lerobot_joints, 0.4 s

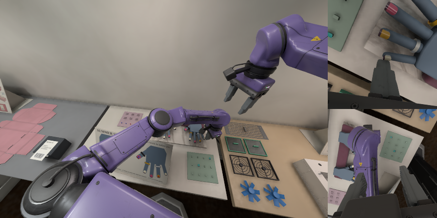R joints 138 23 62 83 97 112 -122, 498 -97 423, 0 0 -100, -71 -71 0, 60. L joints 85 -14 66 40 -51 -86 24, 558 -91 66, 0 0 -100, 81 58 0, 0. Torso joints 810. Base. Camera 124 31 706, 63 27 -73, 40 -92 0
{"right_j1.pos": 138.1, "right_j2.pos": 23.1, "right_j3.pos": 62.0, "right_j4.pos": 83.1, "right_j5.pos": 96.9, "right_j6.pos": 112.1, "right_j7.pos": -122.2, "right_grip.pos": 64, "left_j1.pos": 85.1, "left_j2.pos": -14.4, "left_j3.pos": 66.4, "left_j4.pos": 39.9, "left_j5.pos": -50.8, "left_j6.pos": -85.6, "left_j7.pos": 23.6, "left_grip.pos": 0, "t1.pos": 810.1, "forward.pos": 0.0, "left.pos": 0.0, "turn_left.pos": 0.0}

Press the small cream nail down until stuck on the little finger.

{"right_j1.pos": 138.1, "right_j2.pos": 23.0, "right_j3.pos": 62.1, "right_j4.pos": 83.1, "right_j5.pos": 96.9, "right_j6.pos": 112.1, "right_j7.pos": -122.1, "right_grip.pos": 64, "left_j1.pos": 85.7, "left_j2.pos": -13.1, "left_j3.pos": 66.1, "left_j4.pos": 42.3, "left_j5.pos": -51.0, "left_j6.pos": -84.9, "left_j7.pos": 24.3, "left_grip.pos": 0, "t1.pos": 810.1, "forward.pos": 0.0, "left.pos": 0.0, "turn_left.pos": 0.0}
